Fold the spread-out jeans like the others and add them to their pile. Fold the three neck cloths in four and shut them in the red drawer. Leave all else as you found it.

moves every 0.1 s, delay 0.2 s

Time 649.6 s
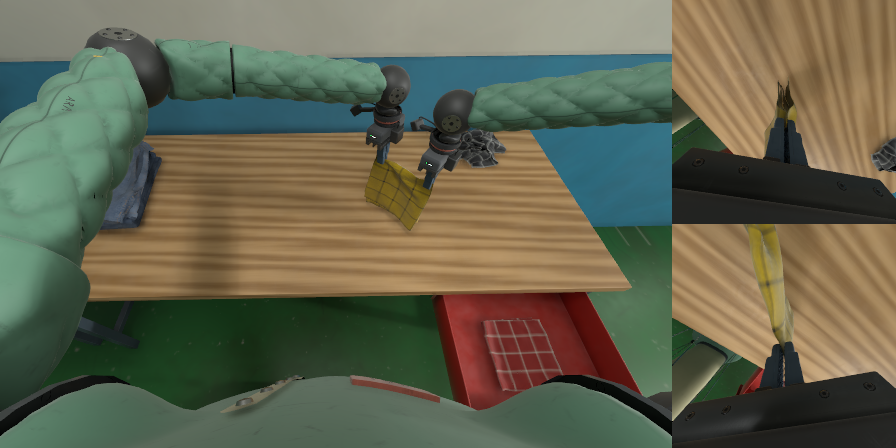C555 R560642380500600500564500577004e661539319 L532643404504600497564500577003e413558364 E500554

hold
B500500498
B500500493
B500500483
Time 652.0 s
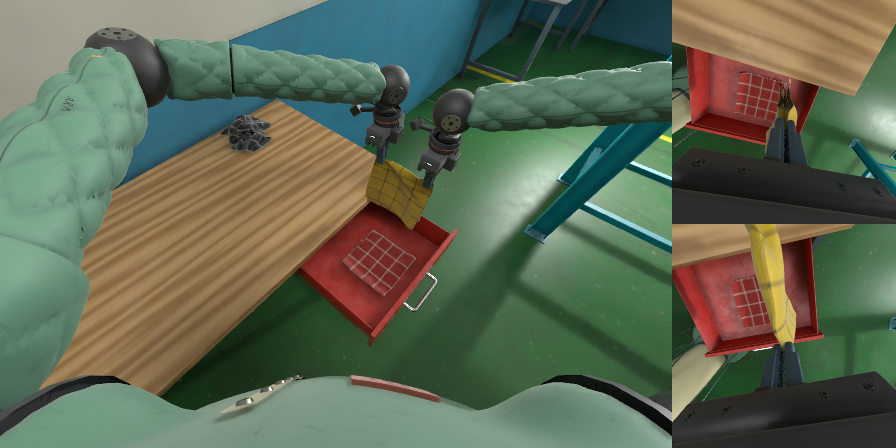C555 R560642380500600500564500577005e660539320 L531643404503600497563500577003e412558364 E500554

hold
hold
hold
hold
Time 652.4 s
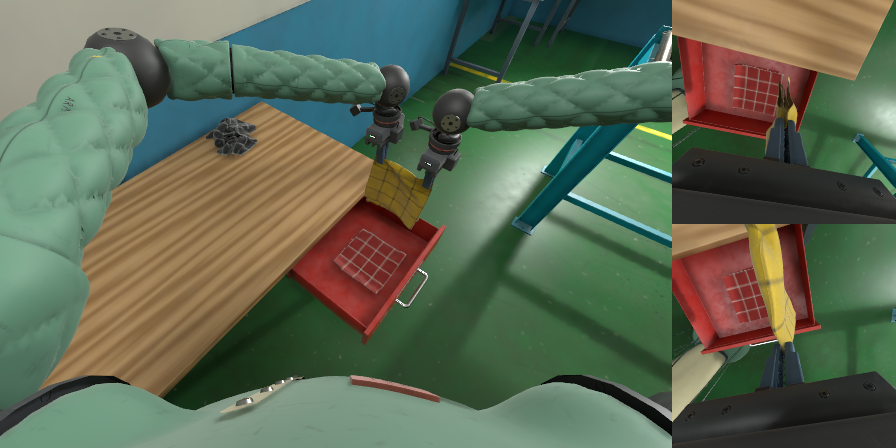C555 R560642380500600500564500577005e660539320 L531643404504600497563500577003e412558364 E500554

L500498498
hold
hold
hold
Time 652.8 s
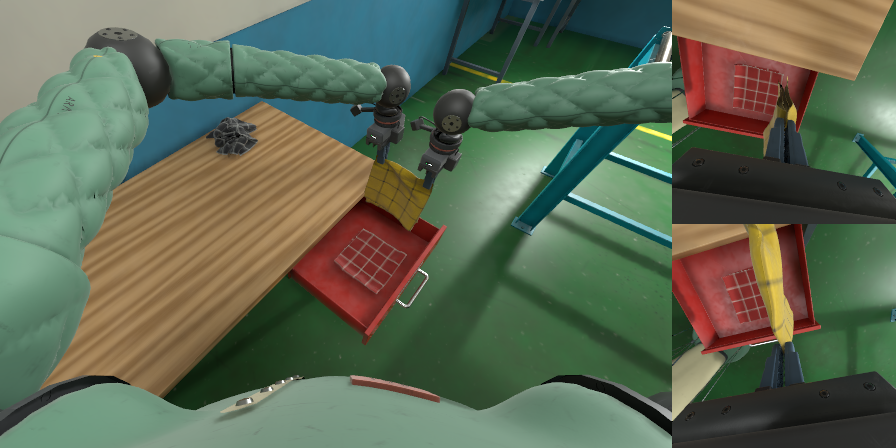C555 R561642380500600500564500577005e661539319 L532643404504600497563500577003e413558364 E500554

hold
hold
hold
hold
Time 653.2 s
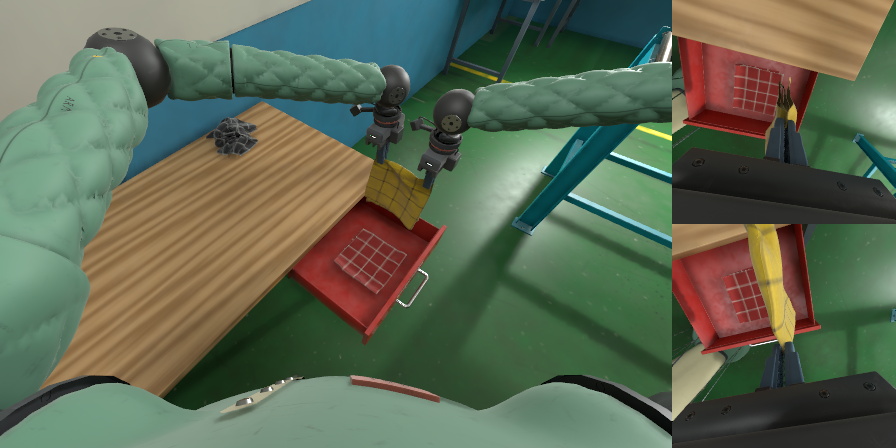C555 R560642380500600500564500577005e660539319 L531643404504600497563500577003e412558364 E500554

hold
hold
hold
hold
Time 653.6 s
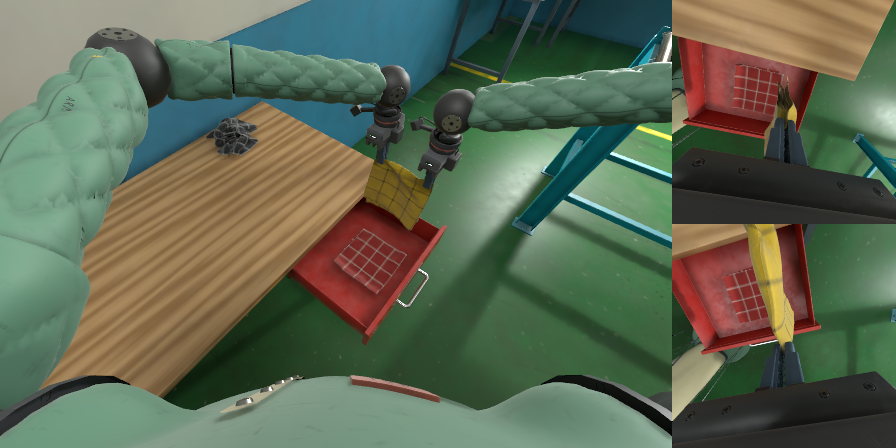C555 R560642380500600500564500577005e661539319 L532643404504600497563500577003e412558364 E500554

hold
hold
hold
hold
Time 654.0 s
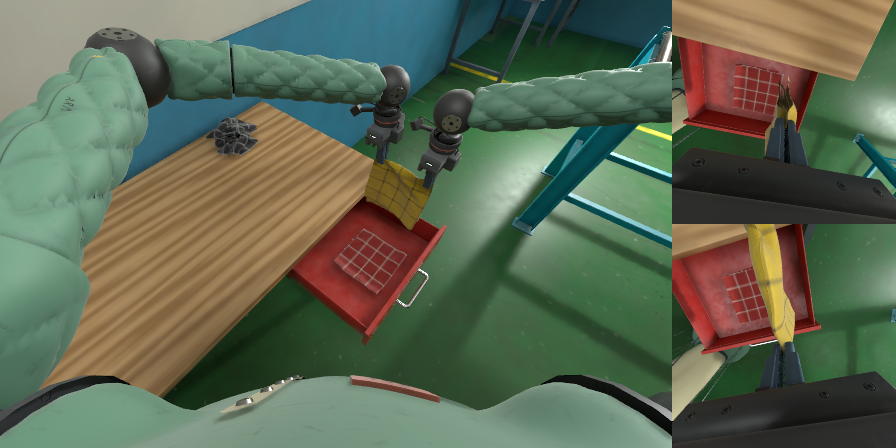C555 R560642380500600500564500577005e660539319 L531643404504600497563500577003e412558364 E500554

hold
R493500492 L493500492
R487502484 L487503484
R480505475 L480505476
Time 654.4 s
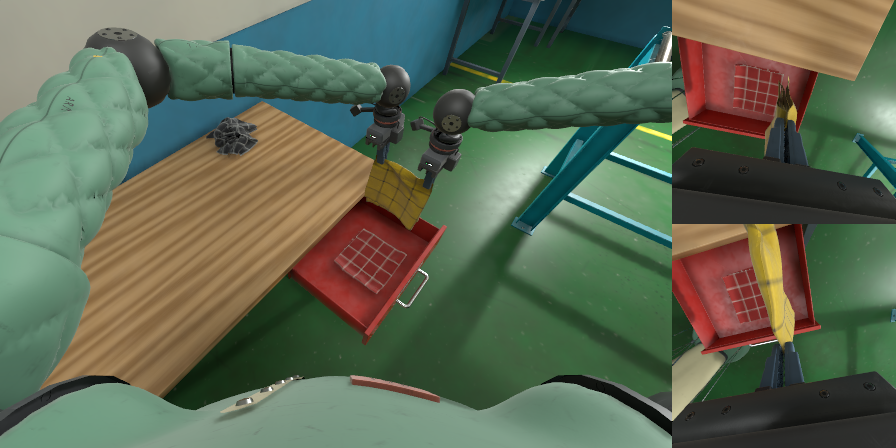C555 R560642380500600500564500577005e660539319 L531643403504600497563500577003e412558364 E500554

R475507470 L476507471
R474509468e488507514 L475509469e478506494
R476509470e487506514 L476510470499501500500e481506494
R477510471e487509514 L477511471e480509493
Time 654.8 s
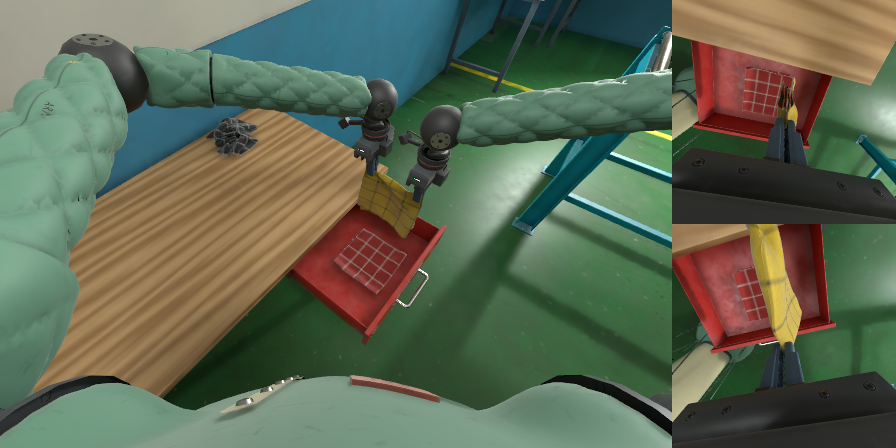C555 R551645369500600500564500577005e658541322 L523646393504600498563499577003e403559362 E500554

R478511472e486511515 L478512472e480508493
R479512474e486511515 L478511474
R478512474e484512516 L478512474
R478513474e483515516 L479513474
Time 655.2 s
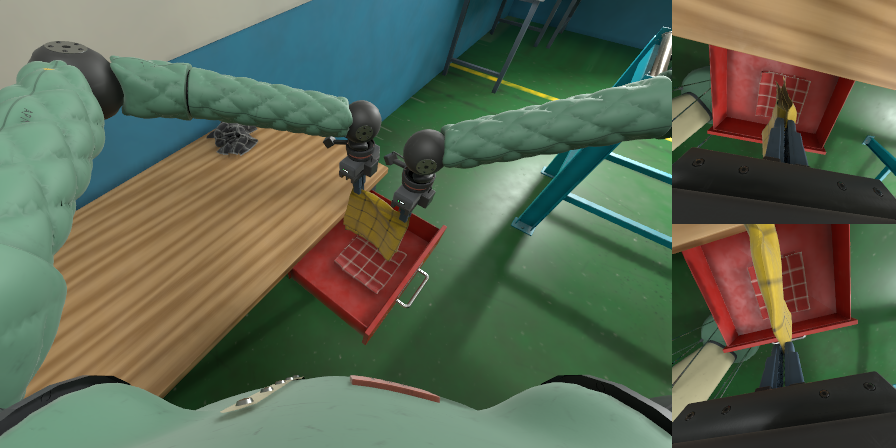C555 R542651357500600500564500577005e654544328 L513651381504600497564500577003e393561359 E500554

R478515473e481517517 L477515473
R478515474e482515516 L479515475
R479518473 L479518474
R481516477 L481516477
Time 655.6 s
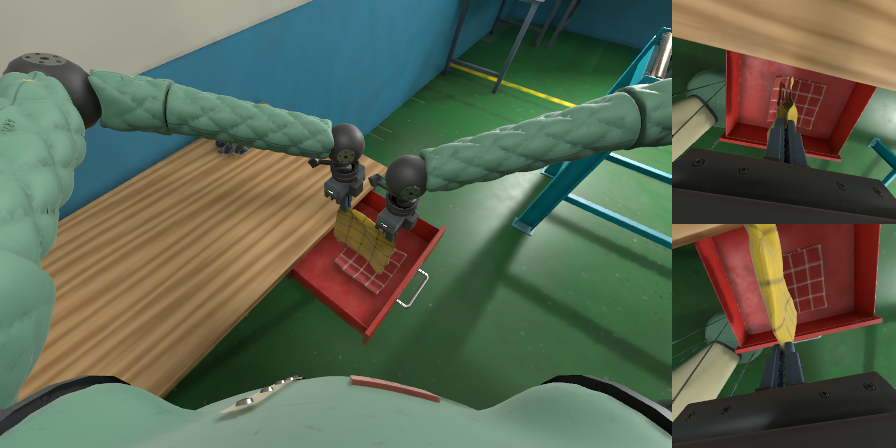C555 R533657346500600500564500577005e647549334 L504658370504600497564500577003e384563356 E500554

R483517480 L483516480
R487516484 L487516484
R491515488 L490516488
R493516491 L494516491e499509498
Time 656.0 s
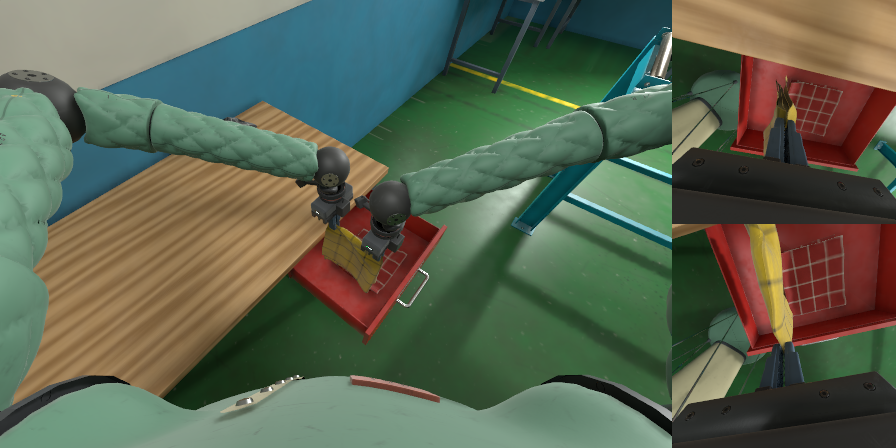C555 R526665337500600500564500577005e640556340 L497665361504600497564500577003e377568352 E500554

R496515494 L496515495
R498515496e495509503 L497515497
R498514497e493509503 L498515497
R498513498e496509502 L499513498
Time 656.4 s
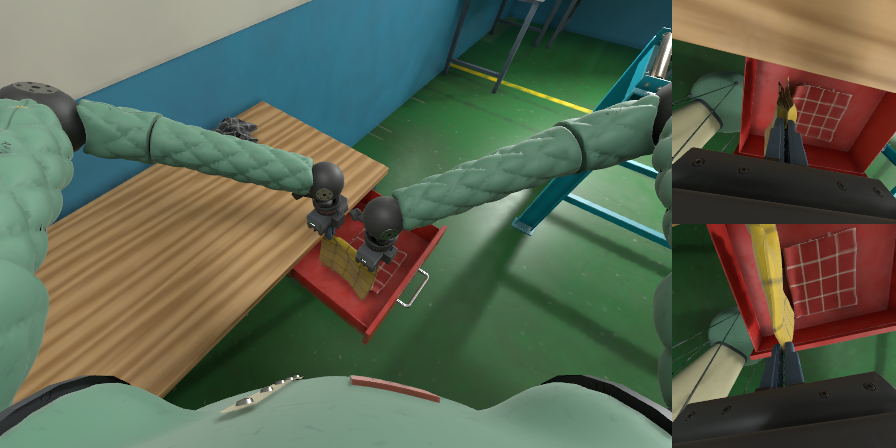C555 R523672334500600500564500577005e636563342 L494673358504600497564500577003e375572350 E500554

R499513498e498509501 L499512498
R502511501500500501500e500508498 L501511500
R504509505e501504498 L504509504
R507509508499501501500 L507508508499500501500
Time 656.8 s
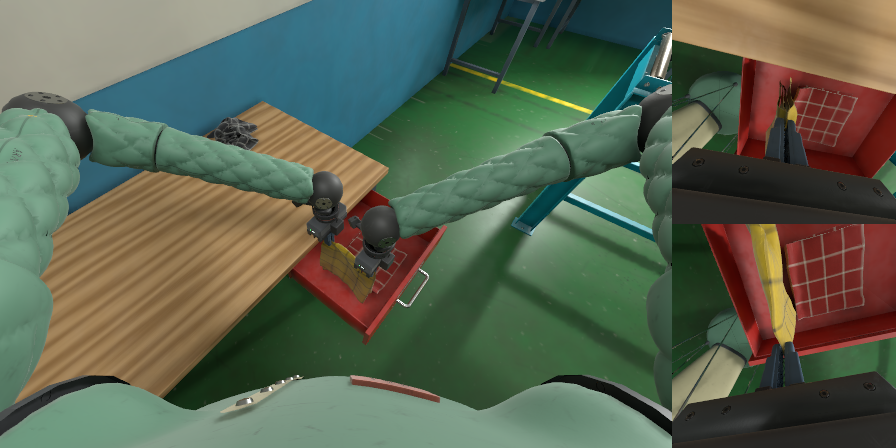C555 R523679334500600500564500577005e634567343 L494680358504600497564500577003e376575350 E500554

R509508510 L509507511
R511508512 L511507512499500501500
R511508513499500501500 L512508512
R511508512 L511509513
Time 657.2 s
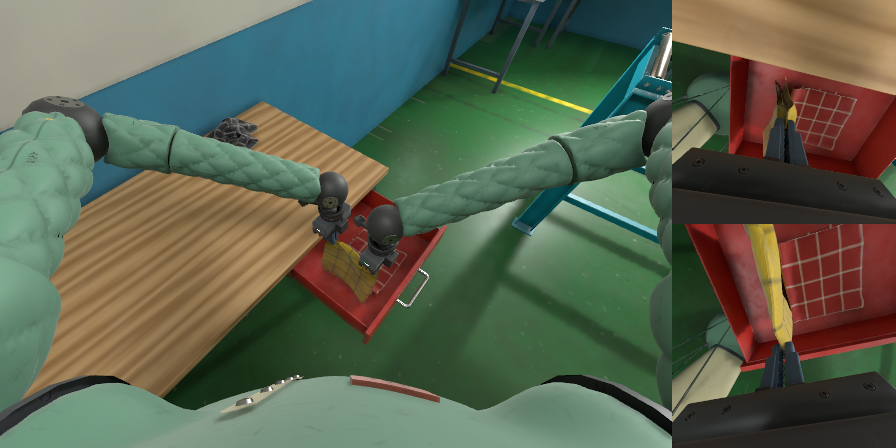C555 R526683338499600499565502576005e637568341 L497684362503600495564502577003e380578351 E500554

R511509512499500501500 L511509513499500501500
R510509512499499501500 L510509512498500502500
R510510512498500501500 L509510511498500502500e522506507
R510511512498500502500 L509511511498501501500
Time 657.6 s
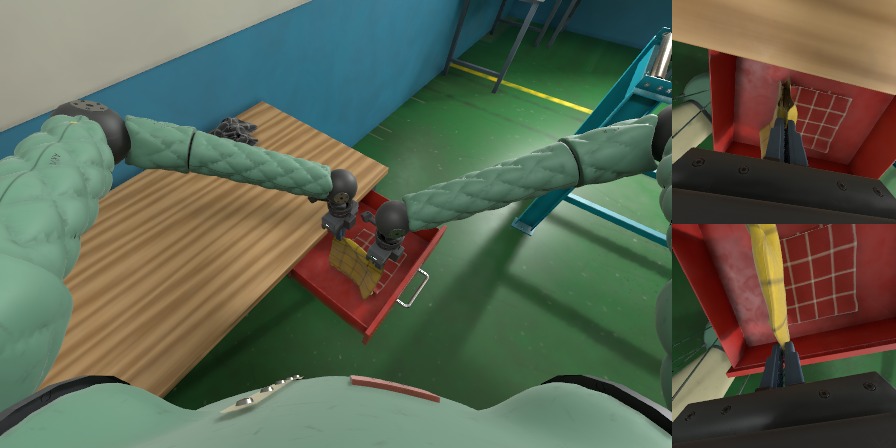C555 R531688344497600497564504577005e640568338 L503688368501600493564505577003e387581353 E500554

R510512512498500502500 L510511512498501501500
R510512512498500502500e501502499 L510512513498500502500
R510512512498500502500 L510512513498500502500
R510512513498500502500 L510513512498500502500
